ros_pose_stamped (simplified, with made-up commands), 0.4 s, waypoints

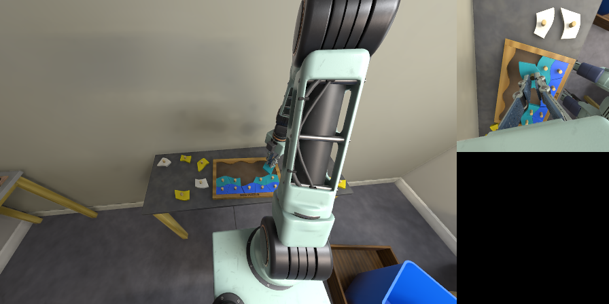R 405 -123 116, -1 -1 -100, -88 -47 1, 11. Base. Camera -4 127 741, 62 -6 -78, -10 -99 0
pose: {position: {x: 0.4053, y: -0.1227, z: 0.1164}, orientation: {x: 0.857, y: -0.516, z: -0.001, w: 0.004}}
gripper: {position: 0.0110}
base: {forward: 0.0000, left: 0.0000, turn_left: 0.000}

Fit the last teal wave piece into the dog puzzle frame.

pose: {position: {x: 0.3745, y: -0.0291, z: 0.0964}, orientation: {x: 0.673, y: -0.740, z: -0.002, w: 0.000}}
gripper: {position: 0.0070}
base: {forward: -0.0005, left: -0.0002, turn_left: 0.000}
